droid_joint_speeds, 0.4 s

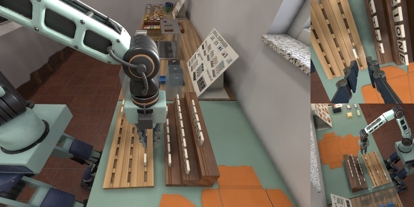R joints 31 20 32 105 -13 57 -85, 486 -38 175, 2 0 -100, 100 2 2, 22. Torso joints 268. Base. Camera 518 -292 580, -3 72 -69, 100 3 -2

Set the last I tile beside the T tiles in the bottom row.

[0.16, -0.36, 0.04, 0.33, 0.22, -0.03, -0.19, 0.84, 0.000, 0.000, 0.000, 0.000]
